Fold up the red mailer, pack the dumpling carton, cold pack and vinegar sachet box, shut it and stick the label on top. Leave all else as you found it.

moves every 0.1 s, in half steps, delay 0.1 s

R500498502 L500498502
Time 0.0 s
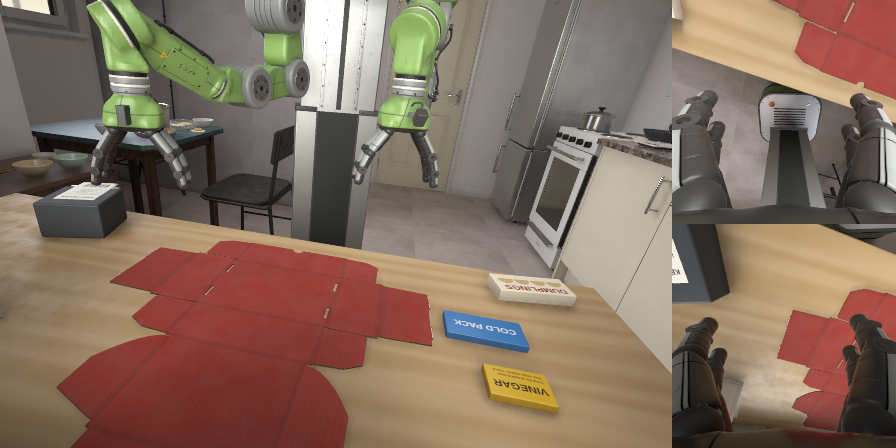C524 R415552407500600500599500512126t518426647i518574647m482574647r482426647e448511473 L534543413500600500401500489126t518574647i518426647m482426647r482574647e552508483

B499501495
B496502481
L503500503 B493504463
B490505447
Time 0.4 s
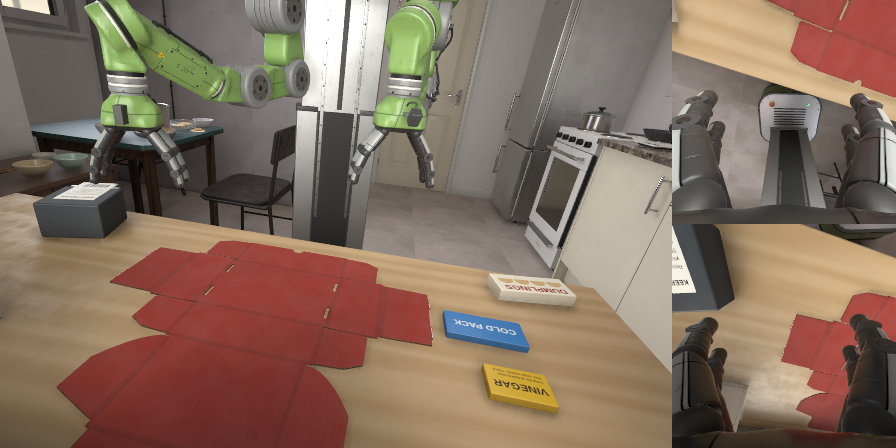C524 R411552411500600500600500508126t518426647i518574647m482574647r482426647e447510475 L530543413500600500400500492126t518574647i518426647m482426647r482574647e552508482

B488507437
B487507432
B488508434
B489506443
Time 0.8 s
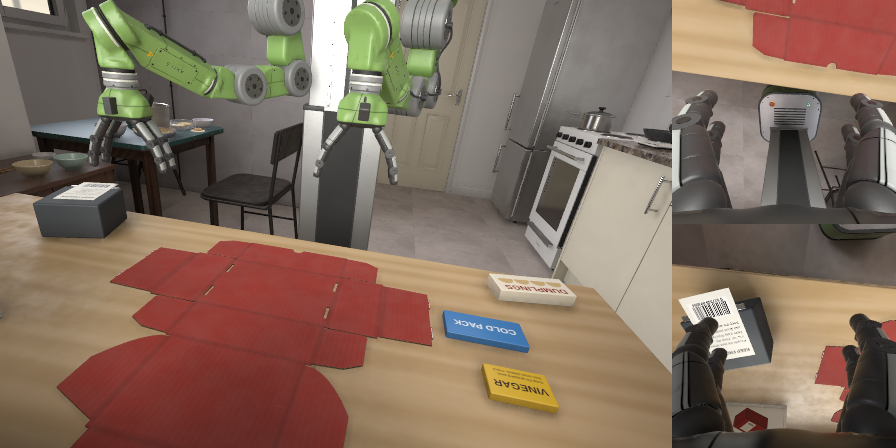C524 R394552436500600500600500490126t518426647i518574647m482574647r482426647e442510491 L512543416500600500400500510126t518574647i518426647m482426647r482574647e546508481

B492505458
B495502475
hold
hold
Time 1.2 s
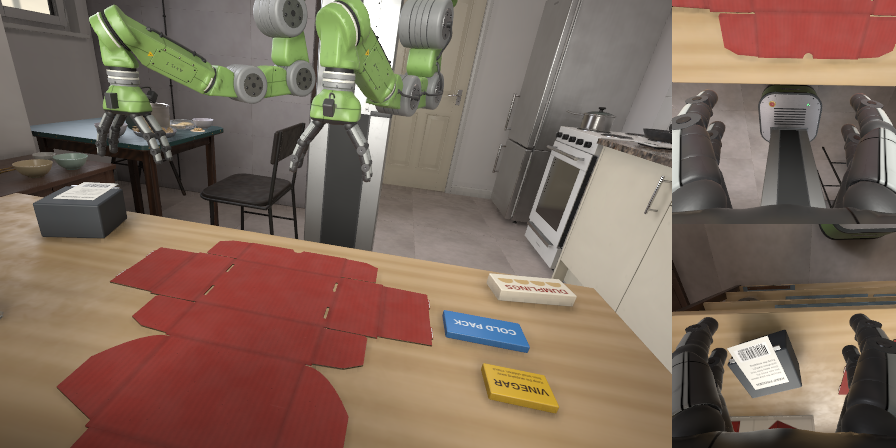C524 R387552451500600500598500480126t518426647i518574647m482574647r482426647e440511503 L502543419500600500402500520126t518574647i518426647m482426647r482574647e542508479

hold
hold
hold
E502500
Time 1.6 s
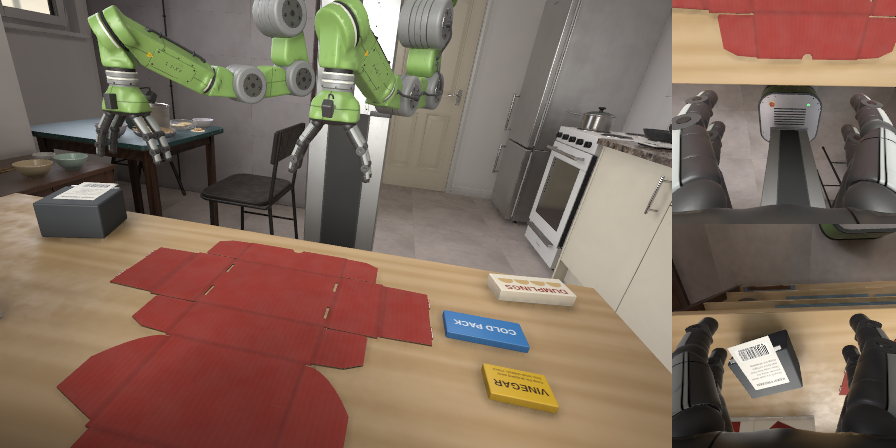C524 R387552451500600500598500480126t518426647i518574647m482574647r482426647e440511503 L502543419500600500402500520126t518574647i518426647m482426647r482574647e542508480

E519502
E547505
E578508
E595510
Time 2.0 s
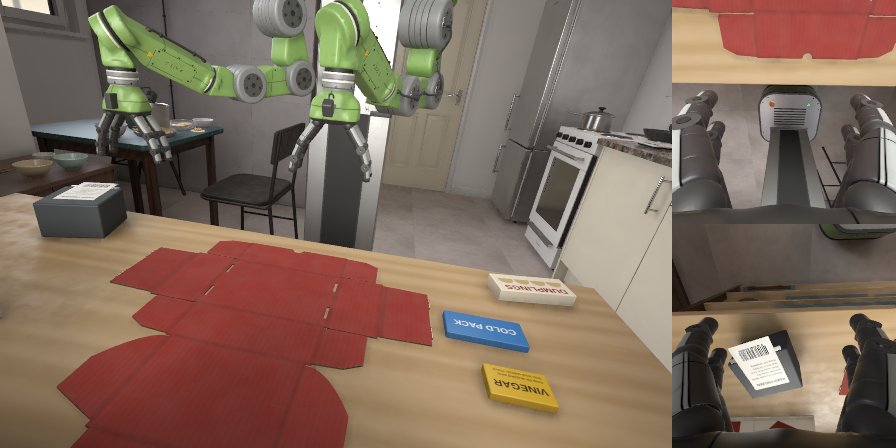C524 R387552451500600500598500480126t518426647i518574647m482574647r482426647e440511503 L502543419500600500402500520126t518574647i518426647m482426647r482574647e542508480

E590509
E564507
hold
hold
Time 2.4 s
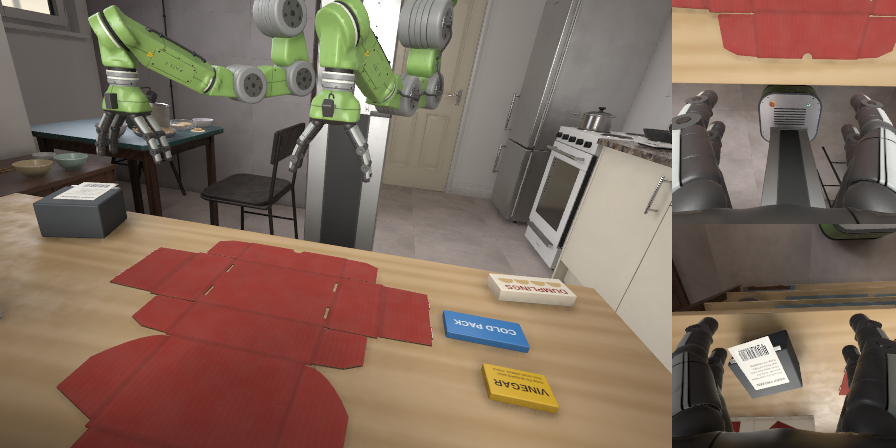C524 R387552451500600500598500480126t518426647i518574647m482574647r482426647e440511503 L502543419500600500402500520126t518574647i518426647m482426647r482574647e542508480

hold
hold
hold
hold
R511492481477524491500t500502500i500499500m500499500r500501500e501510510 L507504488500484500500t500498500i500502500m500502500r500498500e500498498
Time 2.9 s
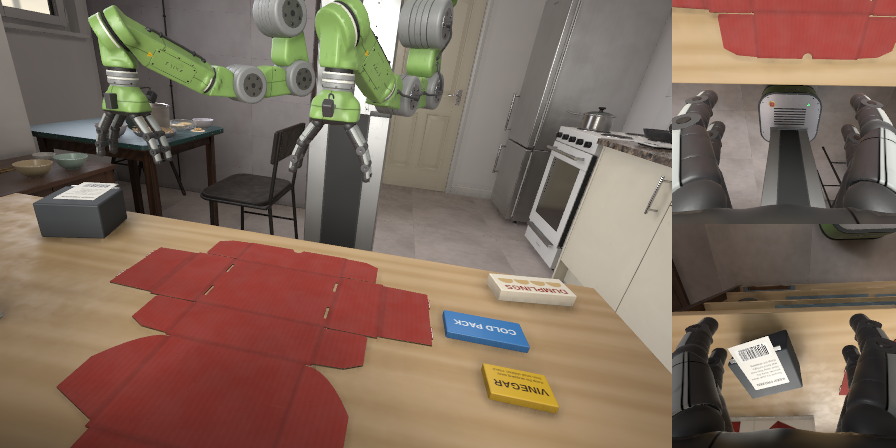C524 R387552451500600500598500480126t518426647i518574647m482574647r482426647e440511503 L502543419500600500402500520126t518574647i518426647m482426647r482574647e542508480

R522486461453550480500t500507500i500493500m500493500r500507500 L512510471500466500500t500493500i500507500m500507500r500493500
R525480451442564471500t500512500i500488500m500488500r500512500 L516514463500458500500t500488500i500512500m500512500r500488500
R527478448444562465500t500511500i500489500m500489500r500511500 L516514463500458500500t500489500i500511500m500511500r500489500
R527476448448562459500t500508499i500490499m500490499r500510499 L516514465498458500500t500492500i500511500m500511500r500489500e497512476
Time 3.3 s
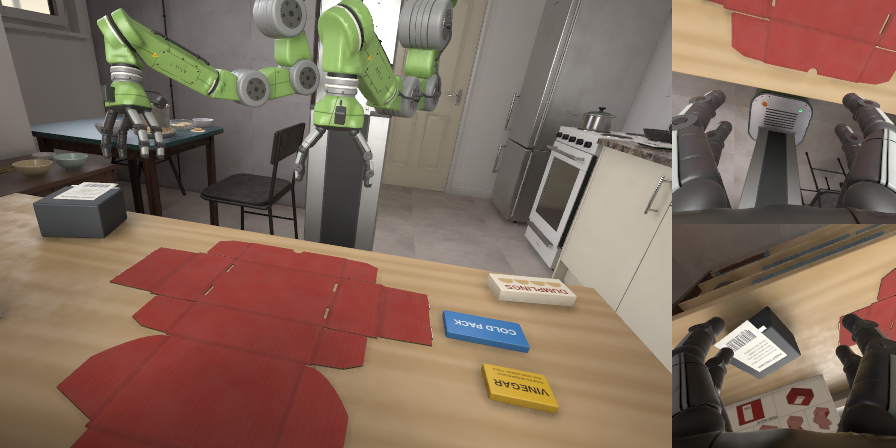C524 R391549442509595469585477452112t518436647i518564647m482564647r482436647e442513507 L504545413500600501400500498112t518564647i518436647m482436647r482564647e541508476

R529476448450560455500t500506500i500489500m500489500r500511500e513510519 L516514465498458500500t500494500i500511500m500511500r500489500e499504478
R529478448451558449500t500505500i500489500m500489500r500511500 L516514465498458502500t500495500i500511500m500511500r500489500e501500480
R529480448453556444500t500506500i500488500m500488500r500512500 L516514465498458502500t500495500i500511500m500511500r500489500e501496478
R529482450457552438500t500507500i500489500m500489500r500511500e521514517 L514514465498458502500t500493500i500511500m500511500r500489500e501500478
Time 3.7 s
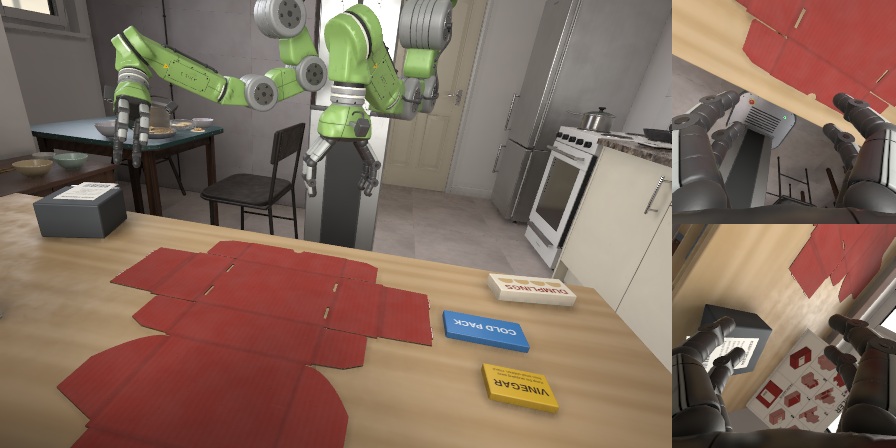C524 R397544430517574435547436439091t518444647i518551647m482551647r482449647e446516514 L507548406500600500405500468090t518556647i518449647m482449647r482551647e541509472

R529482448458548434500t500508500i500488500m500488500r500512500 L514512465498458500500t500492500i500511500m500511500r500489500
R529486448462546430500t500508500i500488500m500488500r500512500 L516512465498458500500t500491500i500512500m500512500r500488500
R527488446464544426500t500509500i500489500m500489500r500511500 L516514465498458502500t500491500i500512500m500512500r500488500
R527488446466538424500t500509500i500495500m500495500r500505500 L514514465498458502500t500491500i500505500m500505500r500495500
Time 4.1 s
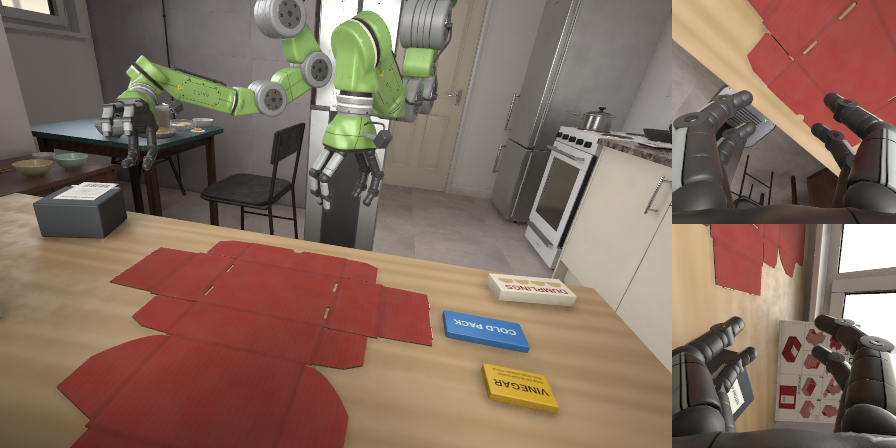C524 R402540419519545413491412453066t518454647i518537647m482537647r482463647e452519518 L510551398499600500419500441067t518546647i518463647m482463647r482537647e540510467

R527492446468536422500t500509500i500496500m500496500r500504500 L514514465500458502500t500492500i500504500m500504500r500496500
R527494446472532419500t500503500 L516512463500458502500t500490500
R525496447474530417500t500507499i500485497m500485497r500515497 L516512465498458502500t500493498i500514497m500514497r500486497
R525498445475526415500t500502500i500499500m500499500r500501500 L516512465498458502500t500498500i500501500m500501500r500499500
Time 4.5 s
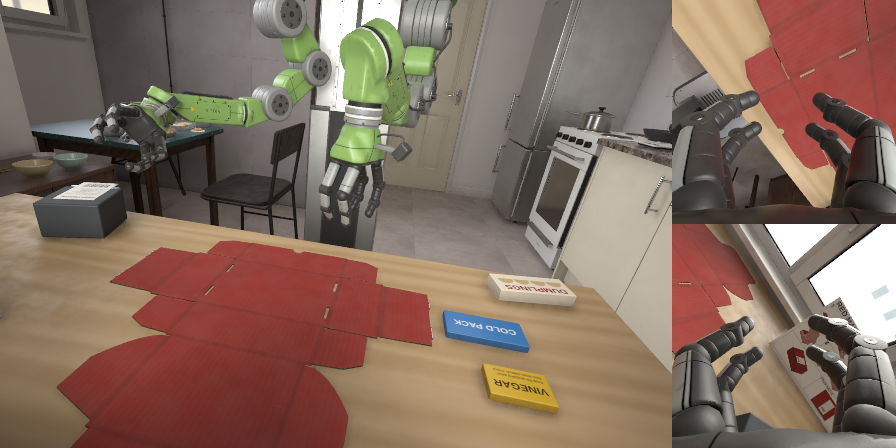C524 R407538407513517402436426479052t518463647i518531647m482531647r482469647e456523520 L513555390498600500440499420050t518534647i518468647m482468647r482532647e541512460

R525500445477524415500t500505500 L514514465498460502500t500496499i500503499m500503499r500497499
R523502445479522415500 L514514465498458502500t500499501i500495501m500495501r500505501
R523502445481522413500 L514514465496458502500
R523506447483520413500 L514512465496458504500
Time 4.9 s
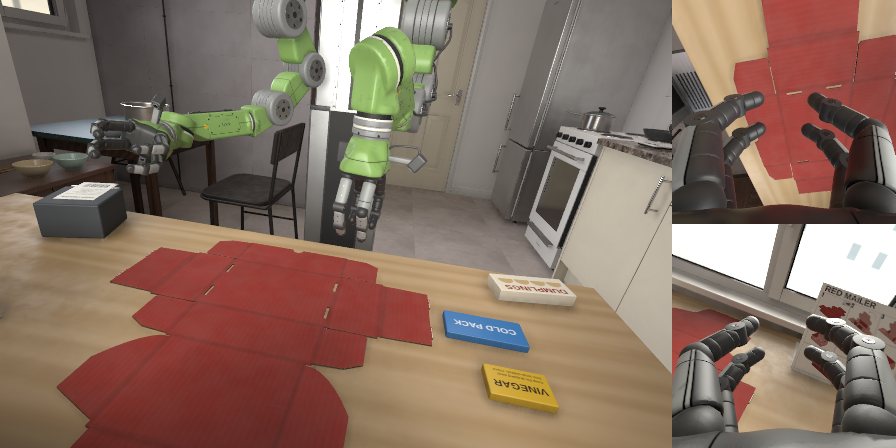C524 R411538395500498400403474500046t518468647i518530647m482530647r482470647e457526519 L516558383497600499467498406043t518531646i518471646m482471646r482529646e541514455

R523508449485518413500 L514512465498460504500
R521510451485518413500 L516512465498458504500i500499500m500499500r500501500
R521512451487518411500 L514514465496458504500
R520514453489518410500 L514514465496458504500
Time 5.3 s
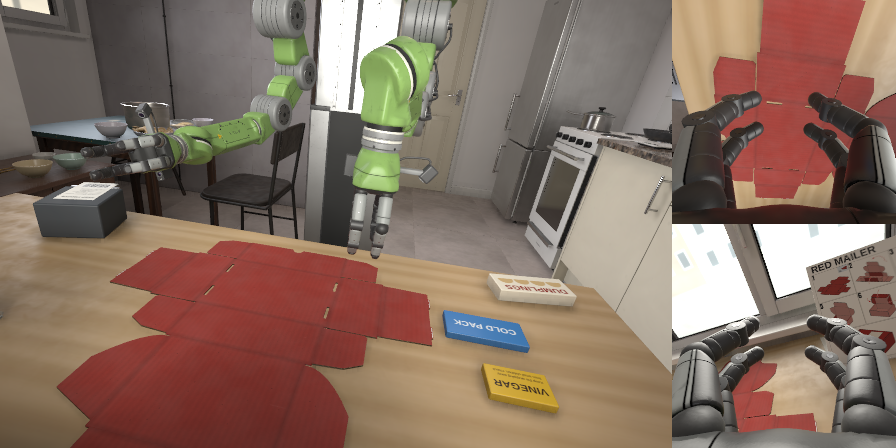C524 R415539384484492402407535512046t518469647i518531647m482531647r482469647e456529516 L518561375495600497496497400046t518531647i518470647m482470647r482531647e542515450

R520516455491518412500 L516512465496458504500
R520520459491518412500 L516512467496458504500
R518520461491520412500 L514514467496460506500
R516522463493522414500e502518456 L514514465496460506500
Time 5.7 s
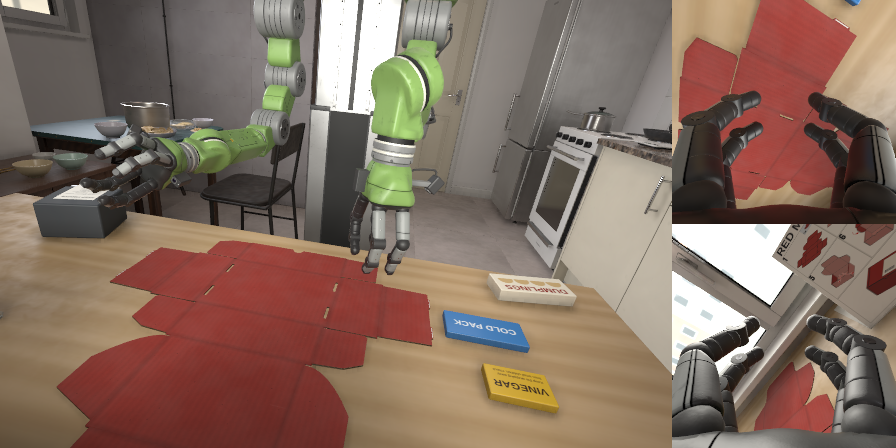C524 R418543375469500405448584517046t518469647i518531647m482531647r482469647e457539510 L521564367494600493526495403046t518531647i518469647m482469647r482531647e543516446

R514528463497524414500e501490450 L514512465496458506500
R510532463499524414500 L514512467496458504500
R508534462499526414500 L514514467494458506500
R504538458504530416500 L514512465494458506500
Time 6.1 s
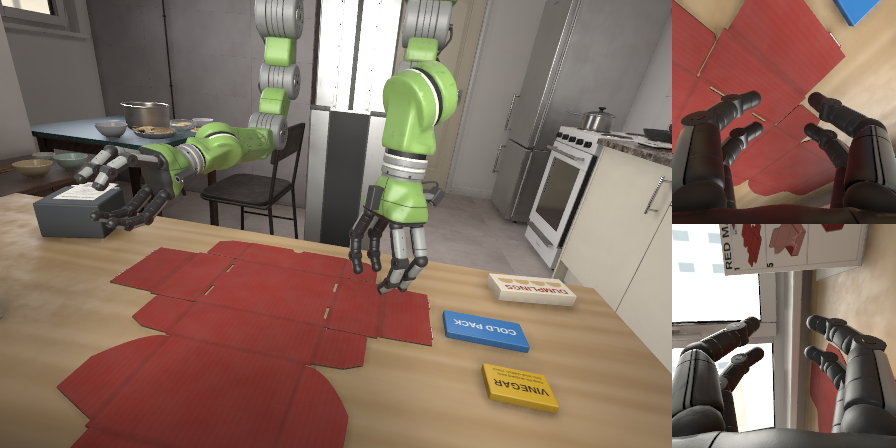C524 R420549367459520411509598518046t518469647i518531647m482531647r482469647e457540501 L524567360492599490553495415046t518531647i518469647m482469647r482531647e544515442

R504546454510532417500 L514512465494460506500
R499550452514532419500 L514512465494460506500
R498554454520534421500 L514514467494458506500
R496556462526538425500 L514512467494458506500
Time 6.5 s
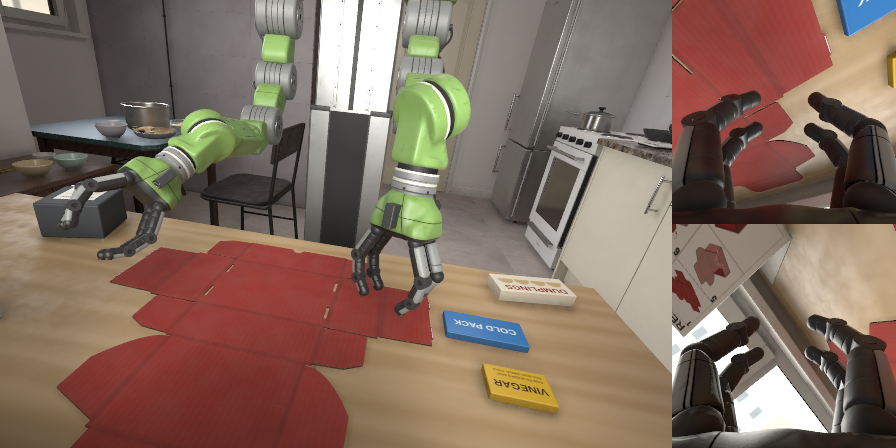C524 R420560357460549423565575514046t518469647i518531647m482531647r482469647e456534485 L527570352492598484575496434046t518531647i518469647m482469647r482531647e545514439

R496552470532540426500 L512512467494458506500
R499548488536542430500 L512512467494458506500
R502536508540544432500 L512512467494460506500
R508522534545546436500 L514512467494460506500
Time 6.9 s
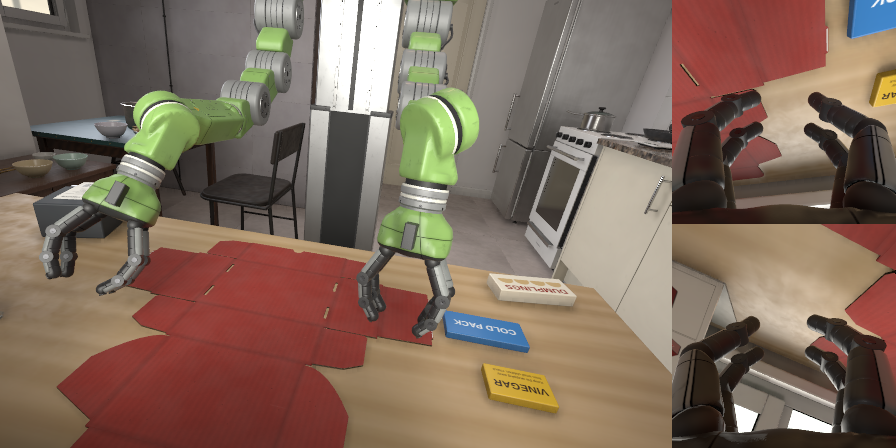C524 R420573352475581448595531501046t518469647i518531647m482531647r482469647e450519464 L529573344493597479592498460046t518531647i518469647m482469647r482531647e546511435

R511508548545544444500 L512510469494462506500
R508502540530528464500 L509506481496474504500
R503498520513510485500
R501498510
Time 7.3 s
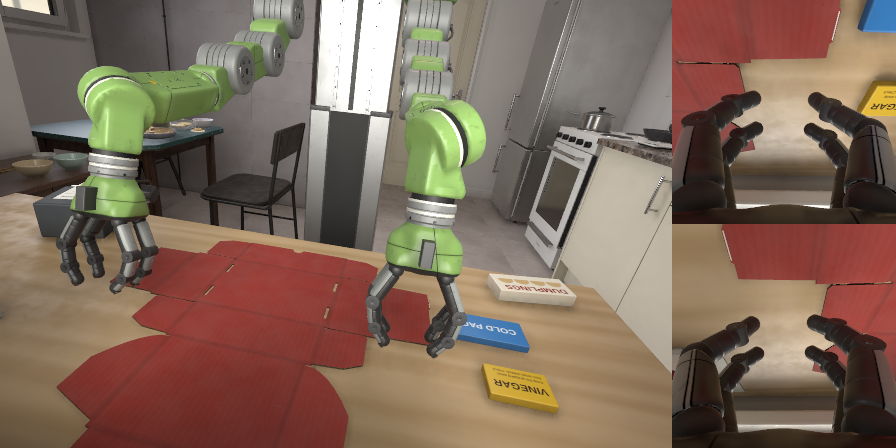C524 R422576359494596474598500480046t518469647i518531647m482531647r482469647e444501451 L531576338495597475598500481046t518531647i518469647m482469647r482531647e546505430

hold
hold
hold
hold
R500496506 L500496506
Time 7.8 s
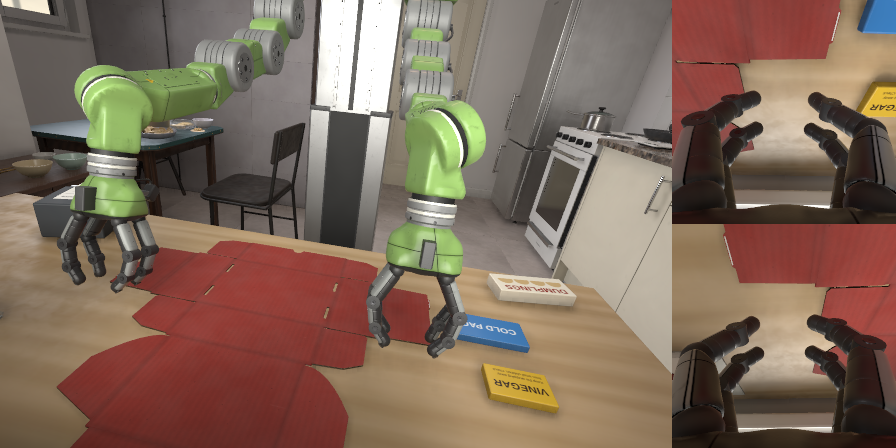C524 R422576360495597474598500481046t518469647i518531647m482531647r482469647e443500450 L532576338495597475598500481046t518531647i518469647m482469647r482531647e546505430

R503496510500500500500 L500494508
R503496510
hold
hold
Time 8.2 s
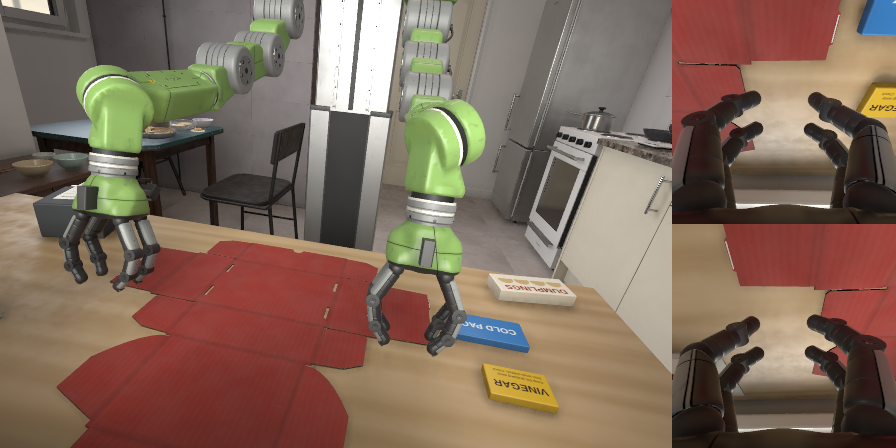C524 R422575360495597474598500481046t518469647i518531647m482531647r482469647e443501451 L531575339495597475598500481046t518531647i518469647m482469647r482531647e546506431

hold
R500522506 L502524508
R502544508 L505544514
R505542514 L505542520500498500500
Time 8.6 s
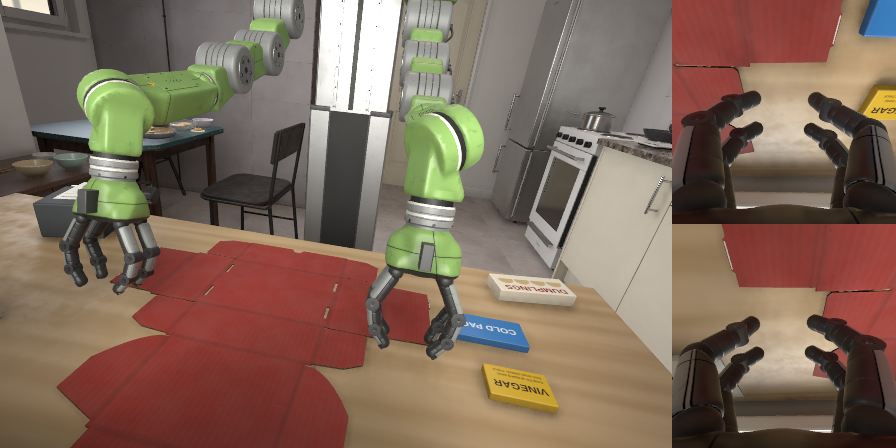C524 R422578361495597475598500481046t518469647i518531647m482531647r482469647e443501451 L532579339495597475598500481046t518531647i518469647m482469647r482531647e546506431

R505518520 L505518522
R508504540500498500500 L508504538
R511498557502498500500 L511498553502500500500
R514498573504500498500 L514498571504500498500
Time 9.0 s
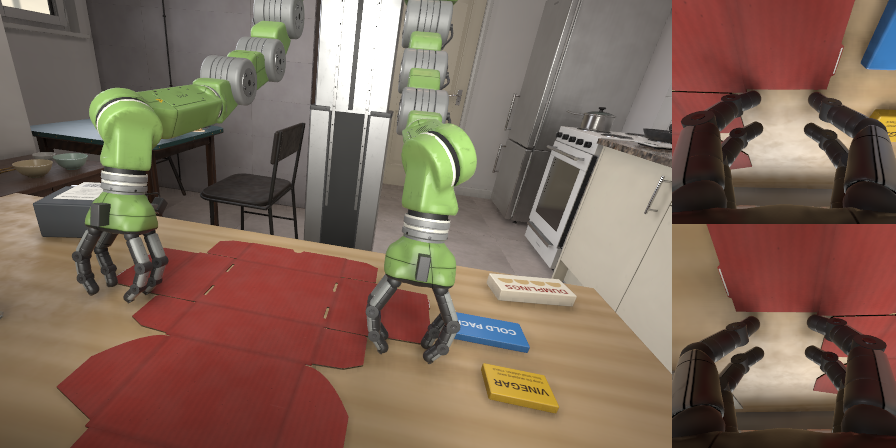C524 R424583365495597475598500481046t518469647i518531647m482531647r482469647e444507454 L533583344495597475598500482046t518531647i518469647m482469647r482531647e547513436

R516498581506502498500 L514498579506502498500
R519502593508502498500 L517502591508502498500
R519502599510500499500 L519502595510500497500
R519502601510500499500 L519502597510500499500
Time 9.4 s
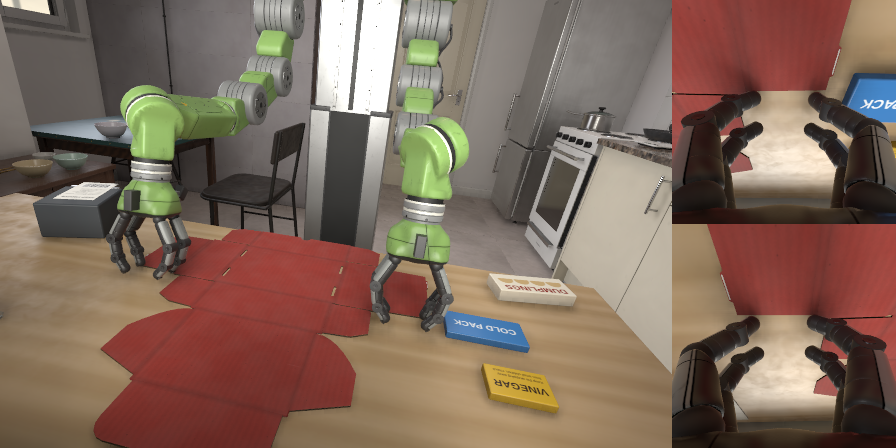C524 R427583382496598478598500480046t518469647i518531647m482531647r482469647e447520469 L536583361496598479598500481046t518531647i518469647m482469647r482531647e549527449

R519500597510500497500 L517500593510500499500
R517502585510500497500 L516500583508500498500
R514502567508500498500 L514500567508500498500
R511502550506500500500 L509502550
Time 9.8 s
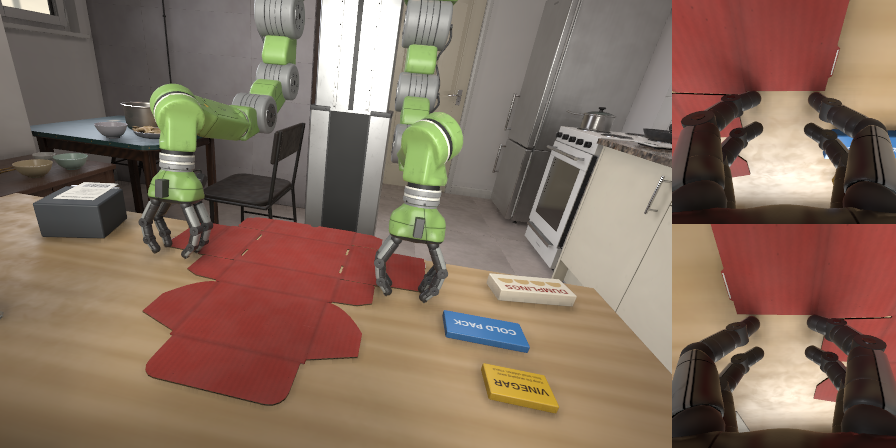C524 R430583401497599483598500480046t518469647i518531647m482531647r482469647e451527485 L540583379497599483598500481046t518531647i518469647m482469647r482531647e552535463

R508500536506500500500 L506502534506502500500
R503500520 L503500518
L500498506502500500500
L500498502
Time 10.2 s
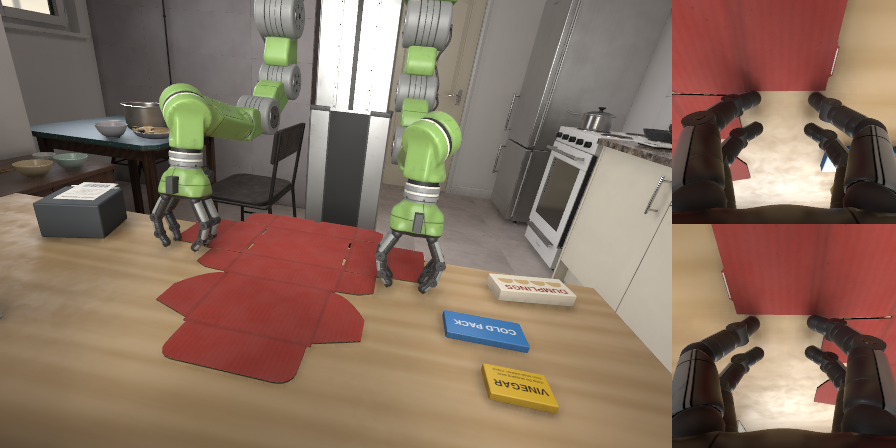C524 R432583407497599486598500480046t518469647i518531647m482531647r482469647e452529490 L541583385497599486598500480046t518531647i518469647m482469647r482531647e553537469

hold
hold
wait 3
R500500500 L500500500
hold
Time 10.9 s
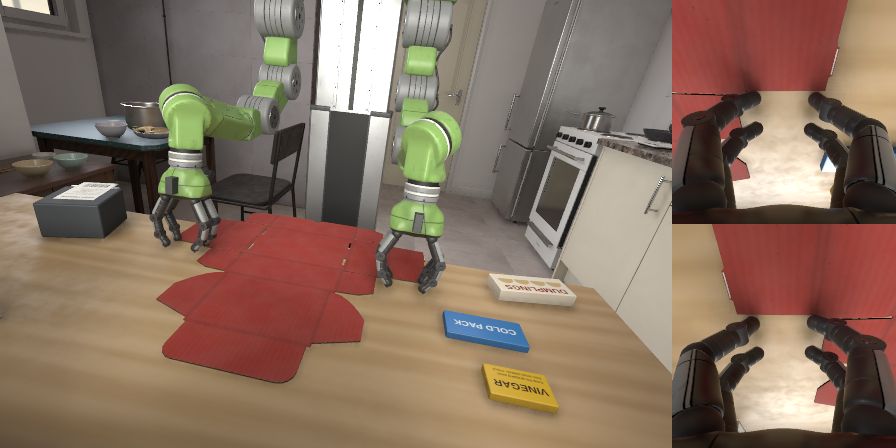C524 R432583407497599487598500480046t518469647i518531647m482531647r482469647e452529490 L541583385497599486598500481046t518531647i518469647m482469647r482531647e553537469

hold
hold
R506468498502500500500 L492476492506500506500
R516444497506500498500 L483456485513502513500
R545448512508500498500 L475460487515502523500
